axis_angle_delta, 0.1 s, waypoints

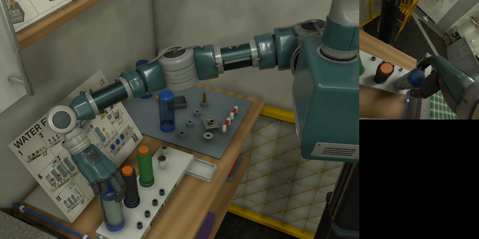R 561 84 190, 0 1 -100, -87 49 0, 68, tips 15 5 124, 24 88 126, 6 88 126, -10 41 66, -21 39 59. Base. Camera 282 708 962, 10 -76 -64, -99 -12 -2

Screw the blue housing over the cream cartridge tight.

position: 0.1 0.1 0.0; rotation: -0.90 -0.40 -0.18 0.3; gripper: 6.1; thumb: 0.0 0.5 0.0; index: 0.0 -0.4 0.0; middle: 0.0 -0.5 0.0; ring: 0.0 0.0 0.0; little: 0.0 0.1 -0.1
base: 0.0 0.0 0.0
